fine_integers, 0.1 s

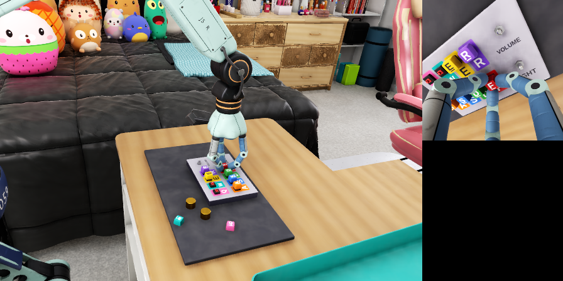R 547 2 47, 1 -5 -100, 89 45 -1, 13, tips 0 -16 146, 11 6 144, -13 7 145. Base. Camera 240 -656 517, 33 81 -49, 94 -34 7
54732,194,4669,16301,26428,-485,1274,0,-1565,14565,1077,614,14410,-1307,748,14530,0,0,0

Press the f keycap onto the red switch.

54685,105,4328,16324,26487,-510,44,-100,-402,14032,-212,-71,13740,202,-96,13687,9,-9,-2
